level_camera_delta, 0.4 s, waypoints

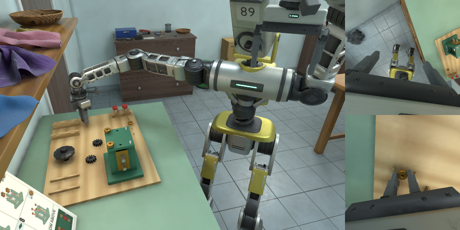R -434 626 1004, 0 100 1, 71 0 -70, 24. L 246 181 522, 0 100 0, -91 0 40, 110. Base. Camera 1486, 0 51 86, 100 0 0

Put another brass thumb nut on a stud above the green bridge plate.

R569439477500426500476 L501500500 B500500500
